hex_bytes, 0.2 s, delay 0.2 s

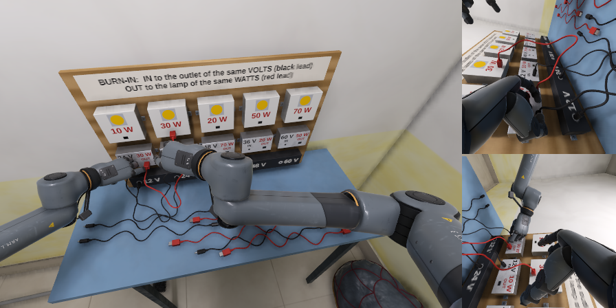R -135 393 368, -17 62 76, -96 -28 1, 70, tips 17 -12 122, 29 105 124, 6 44 74, -13 40 67. L -348 550 450, -12 71 70, -91 20 -36, 11, tips 17 -27 108, 26 -65 109, 6 -43 75, -13 -40 67. Base. Camera 725, 0 72 70, 100 0 0

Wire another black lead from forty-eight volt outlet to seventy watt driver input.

8008008008008008007207FE8C280D7F375D80E80080080080080080081081978A7F67FD7F6DFE80180E8007FF7F27FF800800800800800800800800800
